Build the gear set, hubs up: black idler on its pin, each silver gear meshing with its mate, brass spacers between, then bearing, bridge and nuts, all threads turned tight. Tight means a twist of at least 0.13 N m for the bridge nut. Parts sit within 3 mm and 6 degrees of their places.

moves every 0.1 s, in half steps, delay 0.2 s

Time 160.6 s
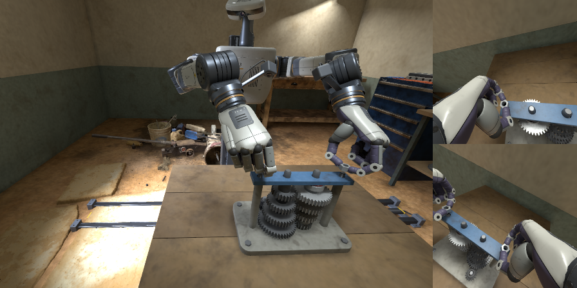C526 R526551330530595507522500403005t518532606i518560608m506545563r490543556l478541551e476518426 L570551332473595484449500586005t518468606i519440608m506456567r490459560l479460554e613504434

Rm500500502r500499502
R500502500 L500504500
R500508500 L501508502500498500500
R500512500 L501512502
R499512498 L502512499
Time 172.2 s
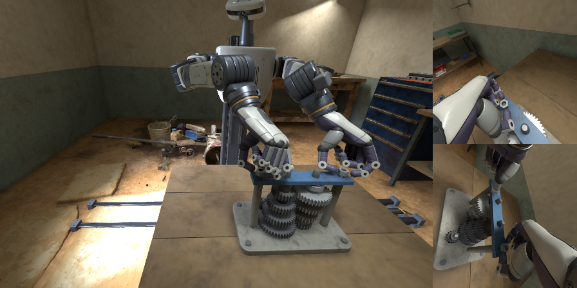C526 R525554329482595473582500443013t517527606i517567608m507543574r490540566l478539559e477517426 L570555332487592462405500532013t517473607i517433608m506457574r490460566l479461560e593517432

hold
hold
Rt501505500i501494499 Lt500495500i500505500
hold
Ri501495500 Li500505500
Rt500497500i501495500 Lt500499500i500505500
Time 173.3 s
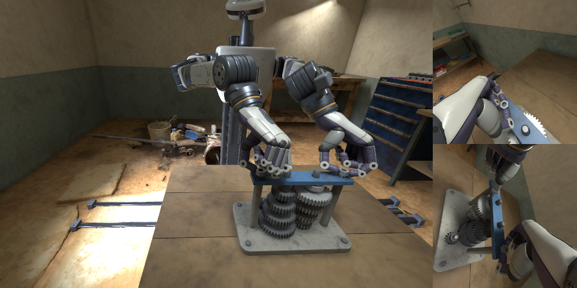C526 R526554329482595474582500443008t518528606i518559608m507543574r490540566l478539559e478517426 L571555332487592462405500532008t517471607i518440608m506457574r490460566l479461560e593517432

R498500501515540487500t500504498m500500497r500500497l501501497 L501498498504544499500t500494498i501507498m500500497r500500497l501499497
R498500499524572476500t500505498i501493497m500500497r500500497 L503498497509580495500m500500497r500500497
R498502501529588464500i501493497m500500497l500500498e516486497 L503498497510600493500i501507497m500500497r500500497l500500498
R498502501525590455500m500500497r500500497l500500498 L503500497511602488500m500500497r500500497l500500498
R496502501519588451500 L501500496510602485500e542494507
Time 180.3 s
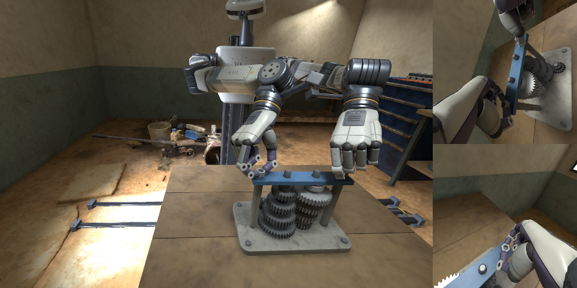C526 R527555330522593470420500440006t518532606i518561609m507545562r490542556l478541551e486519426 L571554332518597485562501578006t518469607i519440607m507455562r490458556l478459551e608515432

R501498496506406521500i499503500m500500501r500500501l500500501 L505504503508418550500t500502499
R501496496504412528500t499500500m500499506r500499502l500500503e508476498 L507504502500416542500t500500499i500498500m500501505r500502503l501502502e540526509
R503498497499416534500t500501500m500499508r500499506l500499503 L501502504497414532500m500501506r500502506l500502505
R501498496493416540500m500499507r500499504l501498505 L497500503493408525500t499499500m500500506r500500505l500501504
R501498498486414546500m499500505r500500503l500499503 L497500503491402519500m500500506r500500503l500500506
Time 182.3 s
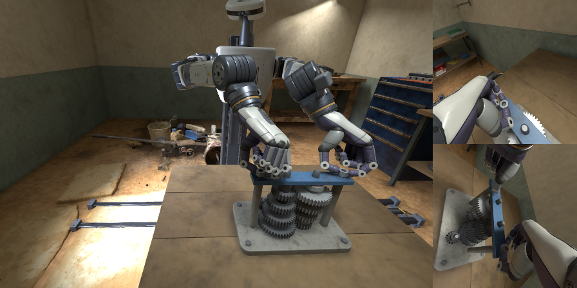C526 R526554329482595474582500443006t517530606i518561608m506543574r490540566l479539560e477516426 L570555332487592462405500532006t517469607i518439608m507457574r490459566l479461559e593517432

R500500500500502500500t501502499i501498498 L498500501502504499500i501504498
R500500500510530491500t500503499i501496498m500500497r500500497l501500497 L502500499503534497500t501494498i501506498m500500497r500500497l501500497
R500500500522566477500m500500497r500500497l501501497 L503500497507574496500m500500497r500500497
R498500501529588464500m500500497 L506500498510600493500m500500497l501499498e609510508
R498502501527592457500i500494498m500500497r499500497l500500498 L503500497512606490500t500495498m500500497r500500497l500500498
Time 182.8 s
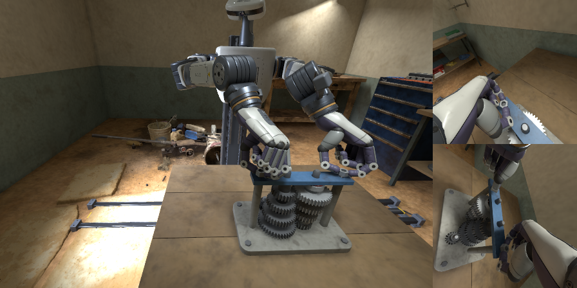C526 R526555329482596478578500437005t518531606i519561607m506543571r491540563l479539557e478515426 L570555332485592465408500540005t518468605i518439607m507457571r490460562l479461556e596517432

R496502501520588453500t501503498m500500497l500500498 L501500496510602485500m500500497l500500498
R497502503513584450500t501504498i501493497m501500497r500501497 L501500496507598481500m500500497r500499497l500500498e519484501
R499504504506586457500l500501498 L501500496504592472500
R501504504499590467500m500501498r500501498e478524504 L501498496501586462500m500499498l500499499e467474495
R502502506495596476500t500505498r499501499 L499500498497584453500m500499498r499499499l500499499
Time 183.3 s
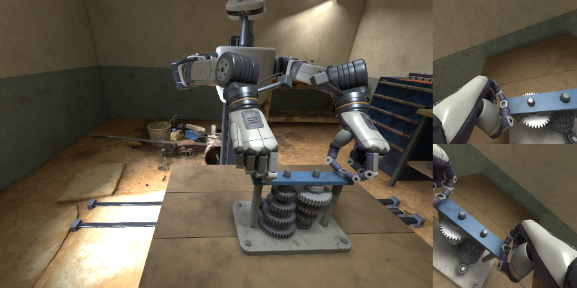C526 R526555330518598500504499400005t518532606i518561608m507543565r490540558l479540553e474517426 L570555332478597496480500598005t518468606i518440608m507457565r490459558l479460553e612516433

R504502505493602481500r499501499l500501499 L498500499489588447500
R506502505492606486500m500501499r500501499 L498500499481592449500
R505502503491606490500 L499500498475594457500r500499499l500499499
R505500503492586494500t501505497i502492496r500501499 L499500498477578469500
R505500503496548499500 L501500498485544484500
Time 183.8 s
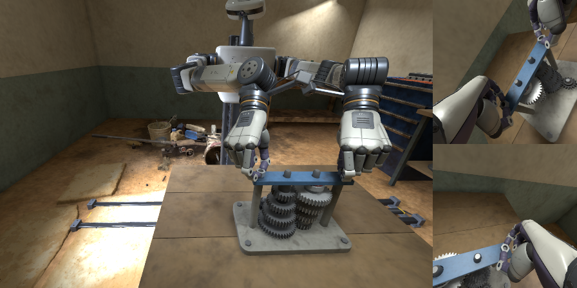C526 R526555330525593473426501432005t517532606i518560608m506545563r490542557l478541551e485519426 L571555332516598489555500584005t518468607i518440608m507456563r490458557l478459551e607515432

R502500501498516501500
L500500500
hold
hold
R502498499500490500500t500504498i500494497 L502500499503490503500t499496498i501505498
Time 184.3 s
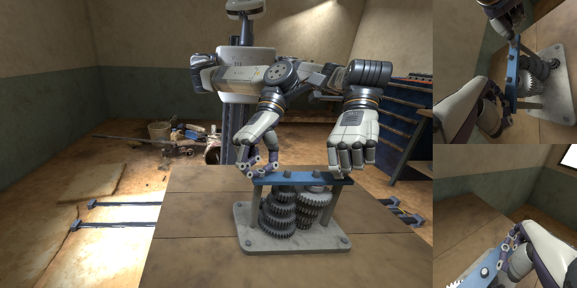C526 R526555330517592464409500458005t518532606i519560608m506545563r490542556l478541551e493518426 L571554331521595475576500565005t519468607i518440607m507456563r490457556l478458551e609516433

R501498498502474501500t500501499i500497499 L502498499509476508500t499498499i500502499
R499498496507438504500t500499500i500501500e424506495 L502500499517444522500t500501500i500499500e481482499
R499498496510404507500t500496501i501503500 L504500499525414536500t500503500i499497500
R497498497510394512500t500494501i500505500e415500502 L504500499522406548500t500505500i499495500
R497498497507398517500i499506499m500499505r500498503l500499503 L502500501517412551500
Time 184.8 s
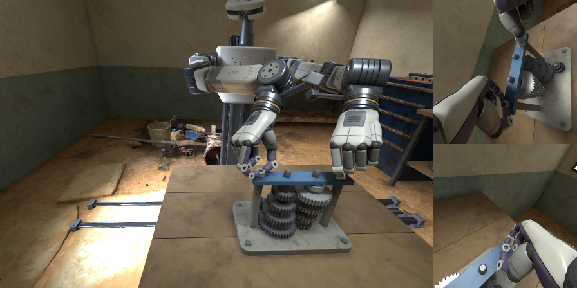C526 R527555330525593473426500433007t518532606i518562609m506545563r490542556l478541551e480519426 L571555332516598489555501583007t518469607i518439608m507456563r490457556l478458551e607514432

R501498498506404521500t500498499i499503499m500498507r500498506e481484499 L505502503508416550500t501503500i500498500
R503500497504412528500m500498507r500498506l501497504e506476498 L505504503501418539500t500501500i500499500m500501503r500501502l500501501e534526509
R501498498499416534500m500500506r500500503l501499505 L501504504497416532500i500499500m500500506r500503503l501503503
R501498498493416540500r500500502 L497500503493410525500t499499500m500501507r500502506l500501504
R499500498487414548500m500501503r500500502e530486497 L499500502491402519500m499500506r500501504l500501503
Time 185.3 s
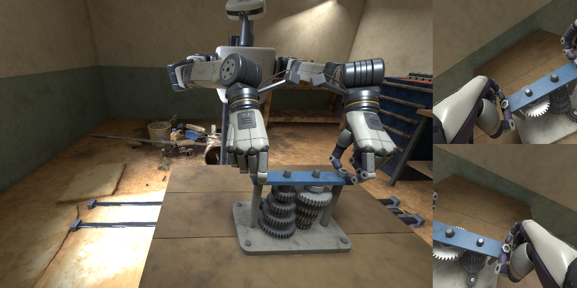C526 R527555330517599500502500400013t518527606i518567608m506543570r490540562l479539555e476515426 L571555333479598496482500598013t518474607i518435608m507456565r490458557l478459551e613517433

R502500499477410548500r500500502l500500502 L495500504489398514500m499500505r500500503l501501505
R502500499469404544500r500500502 L497500503488390510500r500500502l501501504
R500502500472414533500r500500502 L494502502490402507500m500500502r500500502l501500504
R498502499482450518500 L494502502494442502500r500500502l500500502
R500502500493482506500 L499500502498478501500r500500502
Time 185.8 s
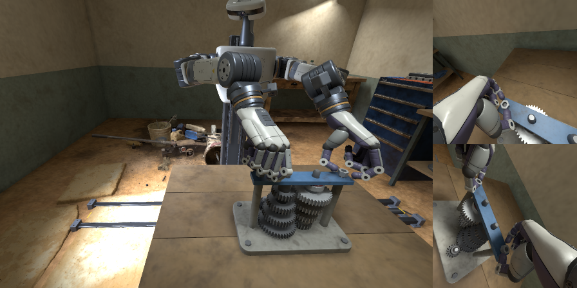C526 R526554329483597481572499431014t518527606i518567608m506544574r490540565l479539559e478515426 L571555332482593467412500548013t517473607i517434608m506457573r490460563l479461558e597517432

Lr500500502
L502500501
R500500500500500500500
hold
hold
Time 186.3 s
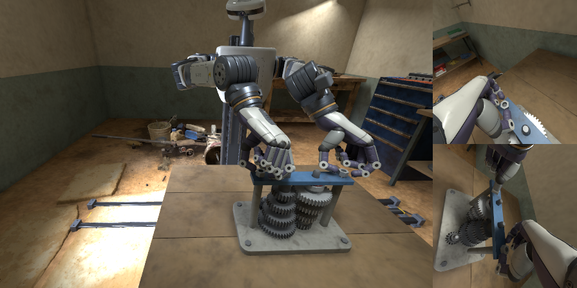C526 R526555329482595474582500442014t518527606i518567608m506544574r490540566l479539560e478516426 L571555332487592462405500532013t517473607i517434608m506457574r490460566l478461560e593516432

L496502499
hold
hold
hold
hold
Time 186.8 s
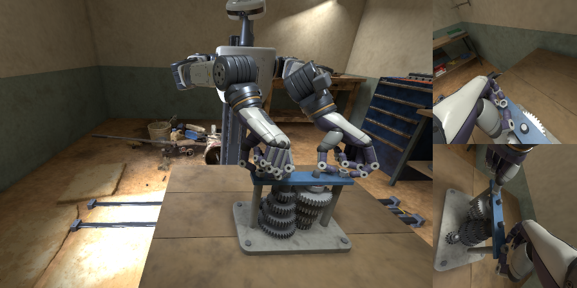C526 R526555329482595474582500442014t518527606i518567608m506544574r490540566l479539560e477516426 L570555332487592463405500533013t517473607i517434608m506457574r490460566l478461560e592516432

Rt500504500i500495500 Lt500495500i500505500
hold
Rt499504500i500495500 Li501505500
Rt500498500i501495500 Lt500498500i500500499
Ri501495500
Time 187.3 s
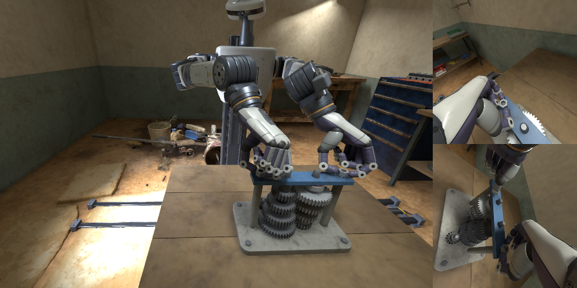C526 R526555329482595474582500442009t518529606i518563608m506544574r490540566l479539560e477516426 L570555332487592463405500532007t517469607i518437608m506457574r490460566l478461560e592516432

Rt500498500i501495500
Rt500502500i500499499 Lt500501498i500503499
Rt500505499i500497498m500500497r500500497l500500498 Lt501498498i501506499m500500498r500499498l501499498
R498500501502504499500t500505498i500497497l501500497 L500498500500506500500t500496498i501507498m500500497r500500497
R498500501511534488500t500504499i501495498m500500497r500500497 L500498500503538497500m500500497r500500497l501500497
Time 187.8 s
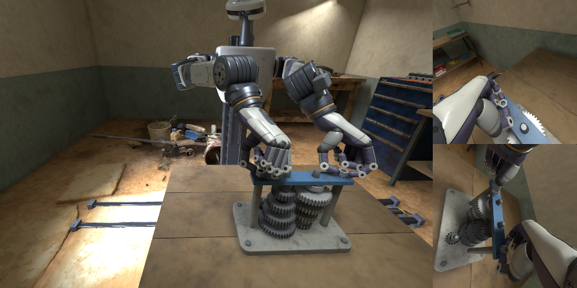C526 R526555329482595474582500442008t518529606i518559608m506544574r490540566l479539560e478516426 L570555332487592463405500533006t517468606i518437607m506457574r490460566l478461560e592516432

R496500499522568477500t500501499i501496498m500500497r500500497l501501497 L501500498509576495500t500495498i501507497m500500497r500500497l501500497
R496500499529588464500m500500497r500500497e515484500 L504500499510600493500m500500497r500500497e607510511
R496502501527590457500m500500497r500501498l500500498 L503498497509604489500m500500497r500500497l500500498
R496502501519588451500m500500497l500501498 L501498498508602485500t501495498m500500497r500500497l500500498
R497502503511584451500t500502499i501494498r500501499 L499498496509596481500m500500497l500500498e513484502
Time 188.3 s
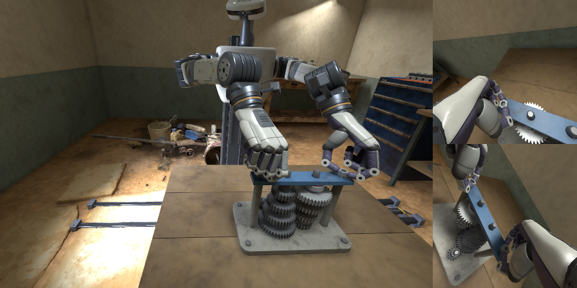C526 R526555330493600496546500411006t518531606i518560608m506544569r490540561l479540555e480514426 L570555332475594479435500576005t517467606i518439607m506457568r490460561l479460555e607518433

R497504505504586457500r500501499e457522504 L499498496506592471500m500500497r500499497l500499498e487468498
R499504504499590467500t500501499i501495498e480530504 L497496497501586460500
R501502504495596476500t500501499i501494497 L497496497494584452500m500499498l500499498
R501502504493602481500t500502499m500500499r499501499 L498498499487588448500
R504500505490606486500t500503499i501494497m500501498r499501498l500500499 L496498499479592450500i501505498m500499499r499499499l500499499
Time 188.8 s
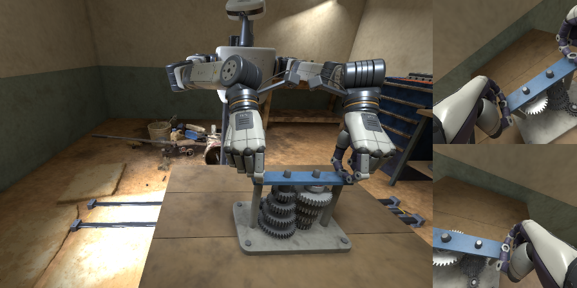C526 R526555330528595489463500407006t518531606i519560608m507544566r490541559l479541553e474519426 L571555332497600500519501598005t518468606i518440607m506456564r490459557l479459552e608514432

R505500503489608491500t500504498i501493497m500501498l500500498 L496498499475596457500
R505500503492584494500m500501498r500501498l500501498 L498498501479576471500t499496498i500503499r500498499
R503500503496544499500i501492496 L500498500487540485500t499495497
R501500502i501493496m500500499r500501499 Li501504499r500499500
R500500500500502500500 Lt499494496i501505498
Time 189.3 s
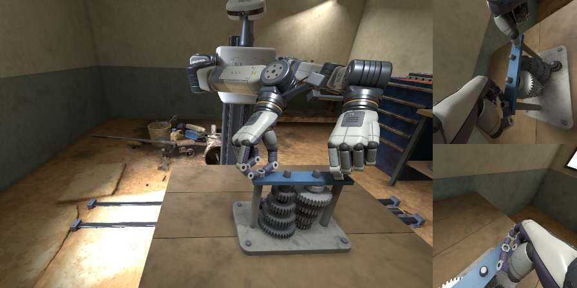C526 R527555330517592464410500457005t518532606i518560608m507545564r490543557l478542551e492518426 L571555331520595476575500566006t519468607i518440607m506455563r490457556l478458551e609516433

hold
Rt499502498i501495497
R500500500500498500500t499500499i500497498 Lt499495497i500503498
R500498500502490501500t500500499i500499500 L499498498502490501500t500498499i500501500
R500498500502474501500t500499500i500501500 L499498498508476506500t500501500i500499500
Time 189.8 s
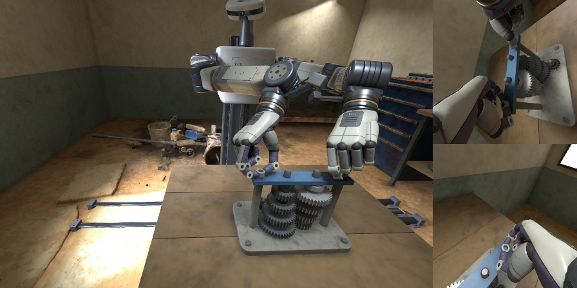C526 R527555330517592464409500458006t518532606i518560608m507545563r490543556l478542551e493518426 L571555331521595476576500565005t519468607i518441607m506455563r490457556l478458551e609516433

R499498498506438505500t500497500i500503500e420506496 L500498500517444522500t500504501i500497500
R497500497510404507500t500495500i500504499 L502500499526414538500t500505500i500495500
R494500495510392514500t500497500i500505499m500499505r500498504l501498502e414502504 L502500499524406547500t499505500i499494500m500501505r500502503l500501504e500490500
R497498497509396516500m500500506r500499504l500499503 L502502501517410551500t499501499m500502507r500502506l500501503
R501496498506406521500i500501500m500500506r500498506l500498505 L505504503508416548500m500501507r500502506l501502506
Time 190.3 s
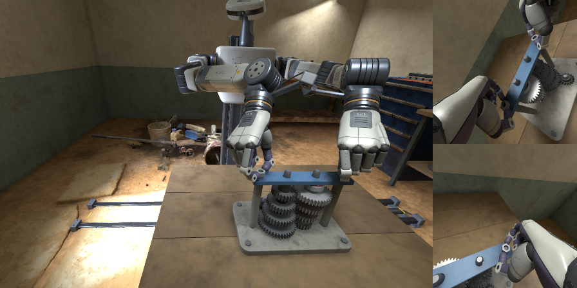C526 R527555330527594480440500420012t518528606i518564608m507545563r490543557l478542551e480519426 L571555332508600495540501592012t519473608i518436607m506455563r490457556l478458551e606514432

R503498497503412526500m500500506r500500504e509484495 L507504504501416539500m500500506r500500502l500500503
R503498497501414533500m500499505 L503502503497416532500r500500502l500500503
R501498496493416540500i499500500r500500502l500500502 L499500502493410525500r500501503l500500502
R502498499484416546500 L497500503491404519500m500500501
R502500499477412548500r500500502l501500502 L495500504490398515500r500500502
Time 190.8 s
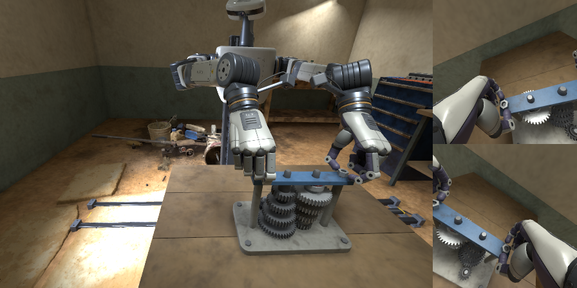C526 R526555330510599502517500401013t518527606i518566608m507544573r490541563l478539557e477516426 L570555332476597491467500594013t518473607i517433607m506457573r490459563l478460557e613516433

R502500499471406544500r500499501e492500500 L497500503489392512500r500499502l501500501
R500502500472414533500r500499501 L497502503490402507500
R498500499482448518500r500499501l500500501 L494500502494440502500l500501501
R500502500493480506500
hold
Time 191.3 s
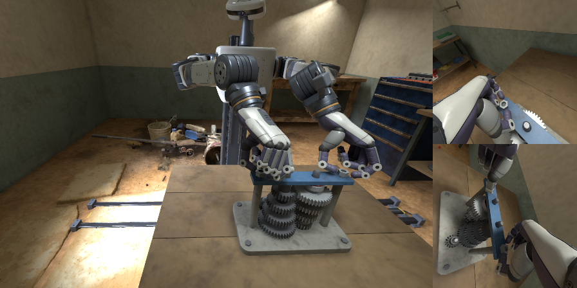C526 R526555329482595476580500439013t518527606i517567608m507544574r490540566l479539559e478515426 L570555332485592463407500537013t518473607i517433608m506457574r490459566l479460559e598515432

R502500501
hold
hold
L498500501
R496500499
